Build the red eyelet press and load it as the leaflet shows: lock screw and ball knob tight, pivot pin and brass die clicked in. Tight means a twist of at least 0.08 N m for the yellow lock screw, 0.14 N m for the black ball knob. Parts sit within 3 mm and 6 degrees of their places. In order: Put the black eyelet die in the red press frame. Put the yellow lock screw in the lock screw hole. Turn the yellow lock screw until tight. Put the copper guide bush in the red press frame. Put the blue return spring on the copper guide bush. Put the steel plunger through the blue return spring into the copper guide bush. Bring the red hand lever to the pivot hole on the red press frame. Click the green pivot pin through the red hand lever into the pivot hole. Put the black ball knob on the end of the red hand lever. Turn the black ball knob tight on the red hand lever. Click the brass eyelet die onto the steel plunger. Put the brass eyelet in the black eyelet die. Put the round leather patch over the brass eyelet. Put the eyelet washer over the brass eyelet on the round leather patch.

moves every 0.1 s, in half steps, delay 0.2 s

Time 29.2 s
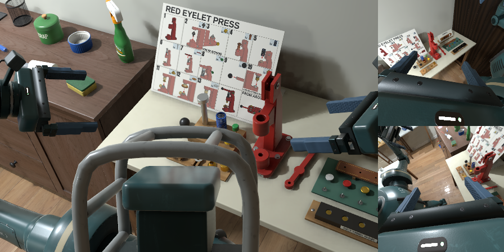C546 R542647381430552548563513577110e608688343 L444651411584543533524526406110e372698389

hold
B500501499
B499505496
B499511493
B499516489
B498521486
B498525483
B497529480
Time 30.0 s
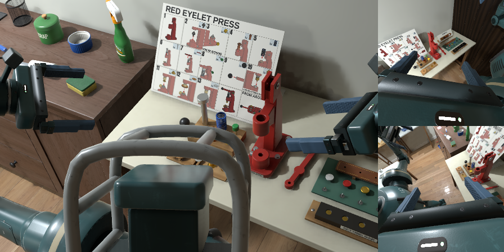C546 R539647382431552550564513576110e605688342 L442651413584543532522526406110e369698392

B497532478
B497535476
B497536475
B497537473
B497538473
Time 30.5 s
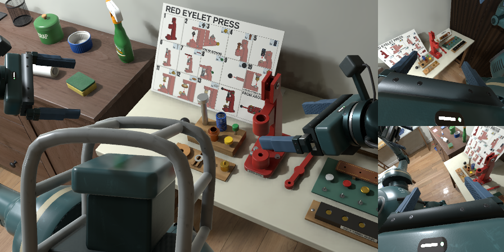C546 R529647383435552555569513571110e592688338 L435651421587543525515526405110e361698406

B497538474
B497536475
B497534476
B498531478
B498528481
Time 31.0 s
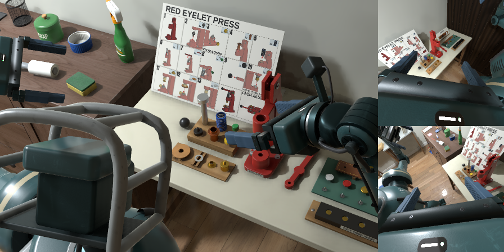C546 R518647386440552560575513564110e575688335 L427651432588543518506526404110e352698425

B498524483
B498520486
B498515489
B499510493
hold
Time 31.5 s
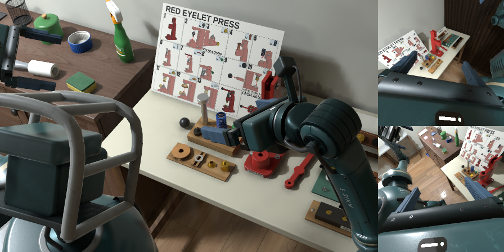C546 R509647389445552565580513558110e563688334 L422651442590543511499526403110e347698440

hold
hold
hold
hold
R501490504500492524490 L521524505489520508460
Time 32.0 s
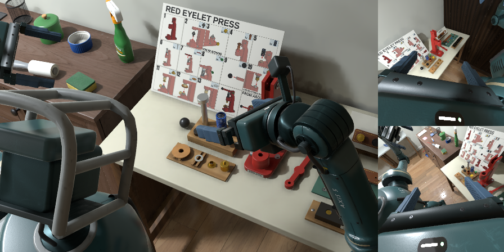C546 R507647389445552565581513557110e561688334 L421651444590543510498526404110e346698442

R505476505502484550500 L544550511476542514460
R518466509505478568500 L562570520462556514460
R528456510508478576500 L569576523455560508460
R542446509511480579500 L572578529449550488460
R556440507515484581500 L575574536446534468463
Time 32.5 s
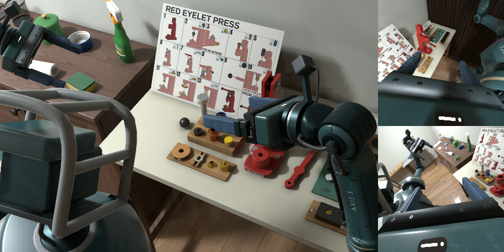C546 R509643390426532560567535565100e560697336 L429660446585549479471509405088e345697442

R574438508518490582500e460576529 L581570549448508454500e504522497
R592438507520496582500e457568532 L587562561453482449500e510552498
R612442504523504579500e458558527 L592558566458462452500e521588494
R628448501525512575500e460548525 L596556567463448461500e533608491
R637456498524520571500e463538524 L597562571467438473500e534602482
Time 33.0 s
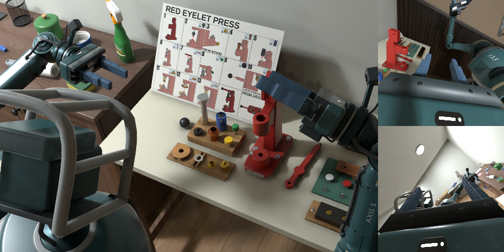C546 R526627392421464549521559578100e550717343 L449678457585505447449482416043e346699442

R641464493523524567500 L591568572471432485500
R642474489525530563500 L576566565475436496500
R641482485522538559500 L557560551481446505500
R639490483519548556500 L532536531489468506500
R635498482515556554500
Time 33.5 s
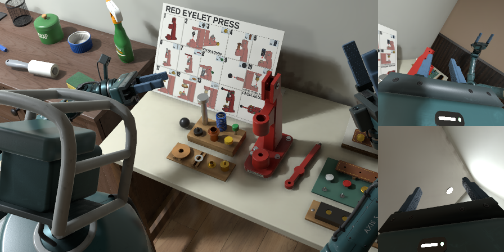C546 R562617392469416545501547588100e541726349 L473695475597477499491464407042e355722439

R614508491510556547500
R585514498504550538500
R545510503500532522500 L500498500
R512500500499512508500
hold
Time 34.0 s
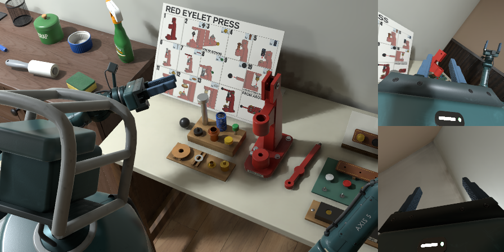C546 R594618390528411536521542588100e538728352 L477700479597480514505459409042e356723440

R498498500500500500500
hold
hold
R499534516488522504500 L516532514503480506500
R495564533479544510500 L531564525507462515500
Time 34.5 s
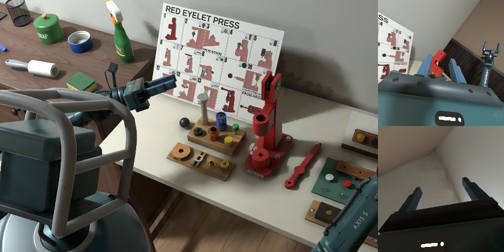C546 R596618390533412534525543587100e539728350 L477700479597480514505459409042e356723440

R489578542472548513500 L530576532504456524500
R485576545466542514500 L518572536501458528500e513470532
R483584554458538517500 L510576537498456535500e522472535
R469586572444530519500 L504594534491456546500
R455590584430522520500 L496610523485458559500
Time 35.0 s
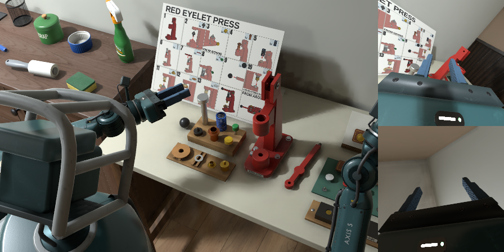C546 R593635399554425539546564561100e545732331 L483716486589496545541466415042e360722443

R445590586419508513500 L486620500481466568500
R441590585414496506500 L480620477481476570500
R437588573413486500500 L478602465484488561500
R432590564416478494500 L484576466487496547500
R428592553419470489500 L490540479494498525500
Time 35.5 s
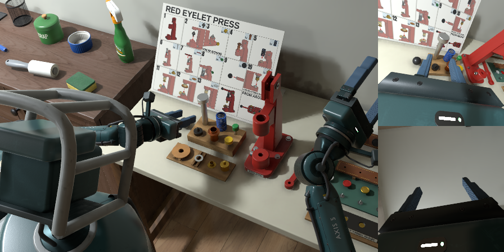C546 R580659421565468569543590501100e554721322 L480745487560546565576490436042e371718452

R426598543422464484500 L497512492497500509500
R424604533428458481500 L500500500
R423612527432454479500
R431618522440450480500
R440618518450452482500
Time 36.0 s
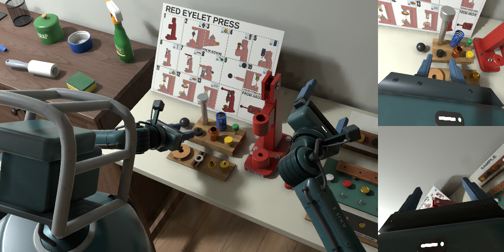C546 R562682432543514589559570461100e561705317 L478752484552558563577500437042e375719453

R453604512465460485500
R465580508476470490500
R483544505487482494500
R494514503
hold
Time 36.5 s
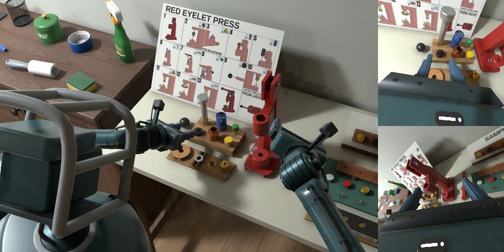C546 R548710435514545588583543465100e562701317 L478752484552558563577500437042e375719453

hold
R500498500
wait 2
L502504502
L513520516
L526538532
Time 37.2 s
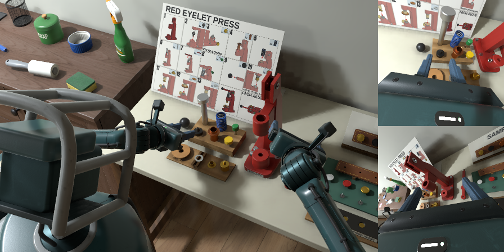C546 R548712436512547588585541466100e562701317 L478752484552558563577500437042e375719453

L530542536500498498500
L528534532
L523528527
L520522525
L512514514
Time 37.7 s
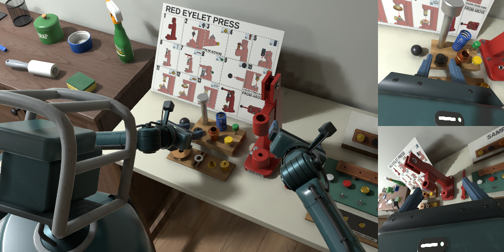C546 R548712436512547588585541466100e562701317 L484760491552557564578499438042e381723453

L505504505500502500477
hold
hold
hold
hold
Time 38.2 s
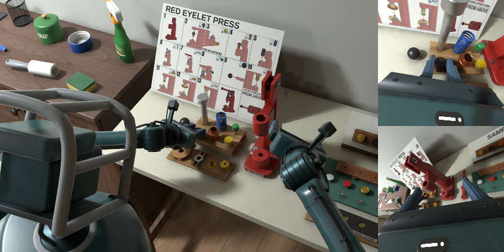C546 R548712436512547588585541466100e562701317 L487763494552557563578499437027e384724453

hold
L500492500
L500454500
L503414493
L516408461500506500500
L535430429500512500500
L564458419500518500500
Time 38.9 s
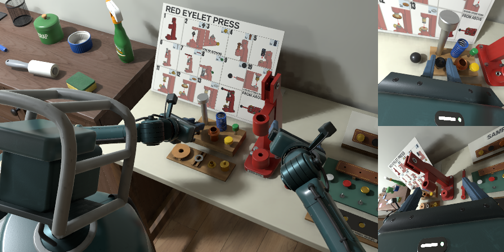C546 R548712436512547588585541466100e562701317 L487754494552557563578499437027e383721455

L587482427500522500500
L603500436500526500500
L606508444500526500500
L605510446500524500500
L597510451500522498500
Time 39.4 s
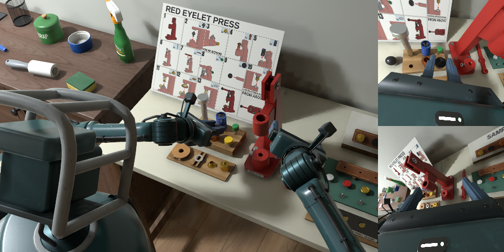C546 R548712436512547588585541466100e562701317 L505744476562558554566499425027e397722456

L579510461500518498500
L558512472500514500500e544510485
L539518481500510500500e530512485
L526524488500506498500
L513518494
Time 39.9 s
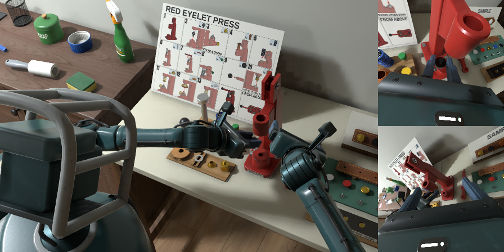C546 R548712436512547588585541466100e562701317 L528747465570558542551499414027e415724453

L504508497500502500500
hold
hold
hold
hold
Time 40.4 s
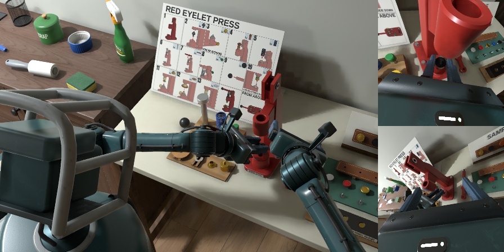C546 R548712436512547588585541466100e562701317 L531751463572557539549499413027e418725452

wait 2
L500502502
L500506502
L500510500
L502512498
L500512498
L500510500
L500512500
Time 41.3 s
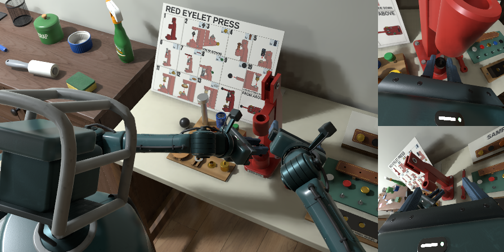C546 R548712436512547588585541466100e562701317 L531753463572557539549499413027e418726451

L500512500
L500512500
L500512500
L500508500
L500504500
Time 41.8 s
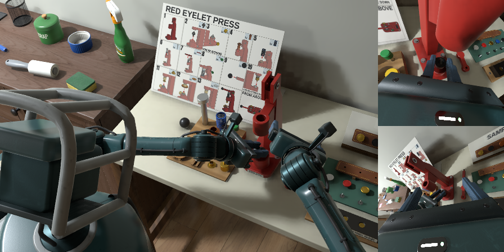C546 R548712436512547588585541466100e562701317 L531756463572557539549499413027e418727451

hold
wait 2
L500500500500500500515
L500500500500500500511
hold
hold
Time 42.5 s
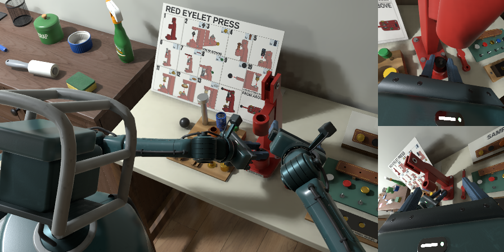C546 R548712436512547588585541466100e562701317 L531757463572557539549499413035e417728450

L492496499500498500500
L464480492502490500500
L440472492502478498500
L430482507502460498503
L430498528504442497500
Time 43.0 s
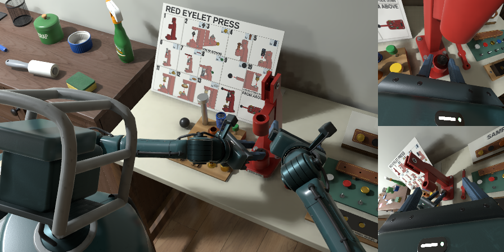C546 R548712436512547588585541466100e562701317 L527754462570557543553500415038e415728451

L435508535504436497497
L439512536504436497500
L447512533504444497500
L459510523502458498500
L480504511502478498500
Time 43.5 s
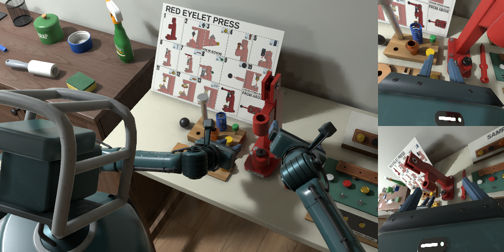C546 R548712436512547588585541466100e562701317 L511754468545554571585500447036e414734446

L493500505502492500500
hold
hold
hold
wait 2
L509522517
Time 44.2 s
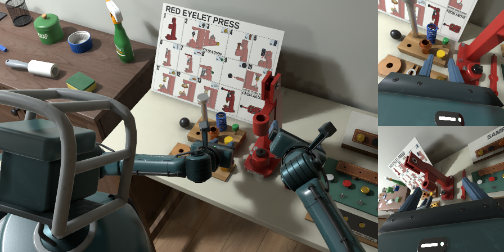C546 R548712436512547588585541466100e562701317 L505755471531553579593499464036e416736444

L516542536498500500500
L517542542
L514528536
L508516521
L501506508500500500481
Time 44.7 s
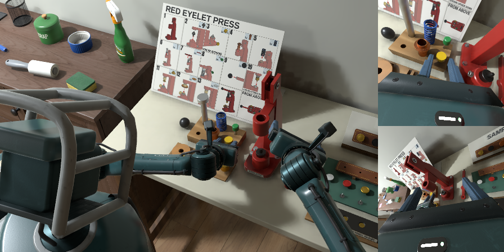C546 R548712436512547588585541466100e562701317 L508762478531553579593499464036e417736444

hold
hold
hold
L500492500
L500452500500500500492
